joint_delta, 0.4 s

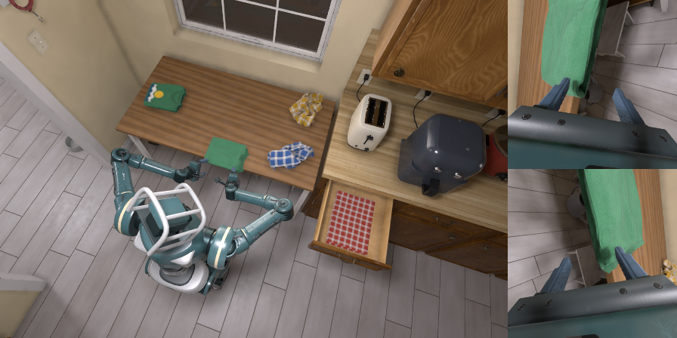R joints 86 40 -114 123 -162 58 16, 477 -76 818, 70 29 -65, 68 -1 73, 77. L joints 86 43 -114 124 -162 57 13, 478 93 816, 70 -28 -65, -68 0 -73, 76. Torso joints 313. Base. Camera -94 -373 2278, 41 12 -91, 32 -95 2

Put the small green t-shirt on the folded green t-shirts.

R525472496412546431474500 L514475508412544434467500 B500500500
